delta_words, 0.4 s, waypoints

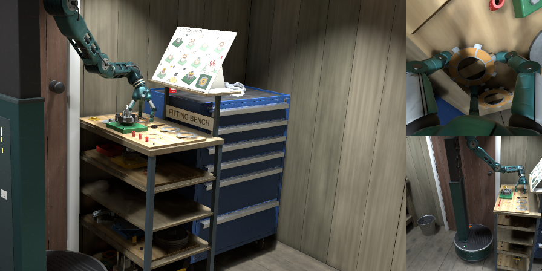R -276 528 2438, 0 100 0, -95 0 33, 93, tips 0 -57 152, 47 27 152, -46 27 152. Base. Camera 1395, 1 24 97, 100 -6 0

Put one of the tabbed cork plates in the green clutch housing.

R left 1 up 9 near 4 ccw 1 close 18t500522498i472484494m528484494 B500500500
